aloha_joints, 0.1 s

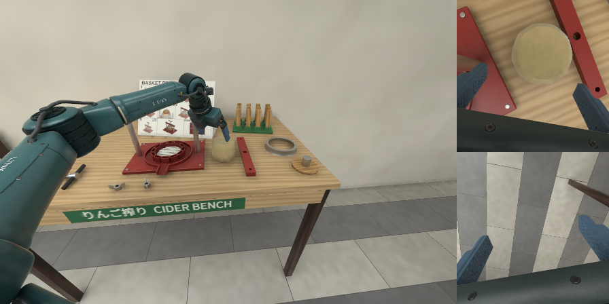R joints 152 62 -124 107 -59 105 -95, 364 -323 249, 0 -1 -100, 71 71 -1, 110. L joints 98 37 -88 69 -93 75 18, 652 234 131, 40 -12 -91, -26 -97 2, 110. Torso joints 262. Base. Head 16 32. Camera 115 24 411, 81 23 -53, 27 -96 0
[1.710, 0.649, -1.536, 1.203, -1.625, 1.300, 0.309, 1.00, 2.657, 1.085, -2.169, 1.870, -1.027, 1.826, -1.651, 1.00, 0.262, 0.000, 0.000, 0.000, 0.276, 0.561]

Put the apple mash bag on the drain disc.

[1.690, 0.514, -1.529, 0.999, -1.637, 1.254, 0.259, 1.00, 2.657, 1.085, -2.169, 1.870, -1.027, 1.826, -1.651, 1.00, 0.262, 0.000, 0.000, 0.000, 0.276, 0.561]
